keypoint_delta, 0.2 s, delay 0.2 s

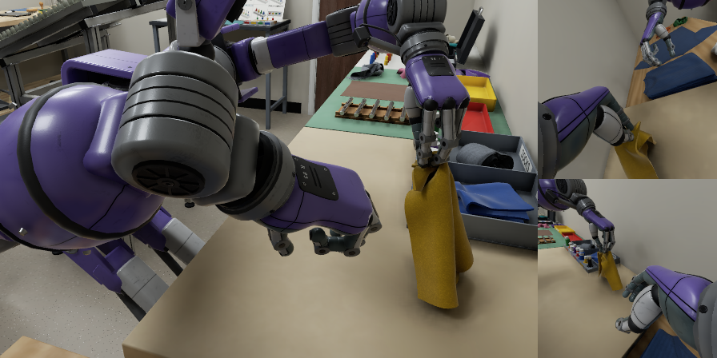R 45 251 366, 0 90 43, 98 -9 18, 40, tips 15 19 125, 24 74 125, 6 74 125, -10 40 66. L 213 241 551, 2 99 -14, -9 15 99, 0, tips 11 -35 125, 17 -50 125, 1 -51 124, -10 -43 56. Base. Camera 455, 0 45 89, 100 0 0

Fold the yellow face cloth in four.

R500501500496500499505499500t500500500i500500500m500501500r500500500 L485459511507498482511497493t507469487i502513495m504512493r500501501
